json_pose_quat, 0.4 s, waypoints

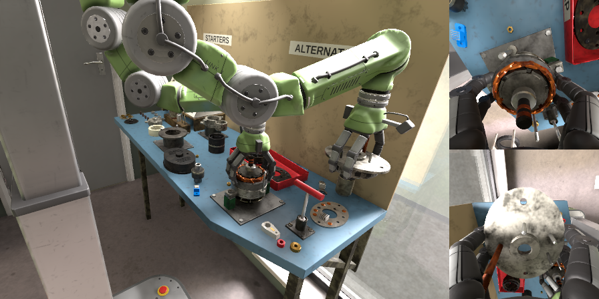R 487 -334 211, 0 0 -100, -100 0 0, 97, tips 18 -57 147, 18 56 147, -18 56 147, -18 -55 147. L 366 -102 94, 1 -1 -100, 94 -34 1, 92, tips 19 53 147, 18 -54 146, -18 -53 146, -18 53 147. Base. Camera -97 -591 500, 54 72 -43, 81 -58 4
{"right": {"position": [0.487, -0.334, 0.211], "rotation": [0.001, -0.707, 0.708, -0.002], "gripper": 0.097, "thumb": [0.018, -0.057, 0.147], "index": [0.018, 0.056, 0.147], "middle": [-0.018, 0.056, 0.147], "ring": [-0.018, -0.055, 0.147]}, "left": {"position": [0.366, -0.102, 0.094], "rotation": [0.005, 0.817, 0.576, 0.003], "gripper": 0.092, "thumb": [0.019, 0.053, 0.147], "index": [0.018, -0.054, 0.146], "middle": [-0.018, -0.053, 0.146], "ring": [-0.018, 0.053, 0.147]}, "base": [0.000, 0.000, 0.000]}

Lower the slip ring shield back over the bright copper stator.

{"right": {"position": [0.490, -0.336, 0.210], "rotation": [0.001, -0.707, 0.708, -0.001], "gripper": 0.082, "thumb": [0.018, -0.020, 0.145], "index": [0.019, -0.003, 0.135], "middle": [-0.017, -0.004, 0.134], "ring": [-0.017, 0.002, 0.136]}, "left": {"position": [0.365, -0.100, 0.092], "rotation": [0.002, 0.819, 0.574, 0.004], "gripper": 0.096, "thumb": [0.019, 0.057, 0.147], "index": [0.018, -0.057, 0.147], "middle": [-0.018, -0.055, 0.147], "ring": [-0.018, 0.057, 0.147]}}
